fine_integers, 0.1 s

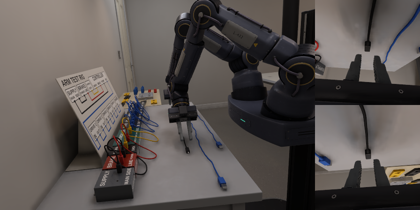R 408 -480 47, 2 -66 -75, 100 2 1, 23. L 411 96 50, 1 67 -75, -100 1 0, 23. Base. Camera 505 812 371, 0 -97 -25, -99 2 -10
40755,-47991,4694,17813,18091,-6696,2287,41141,9558,5049,-17829,18088,6832,2286,0,0,0

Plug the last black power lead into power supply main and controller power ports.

40779,-48492,4403,17907,18034,-6734,2287,41080,9975,4796,-17827,18087,6833,2286,0,-1,0
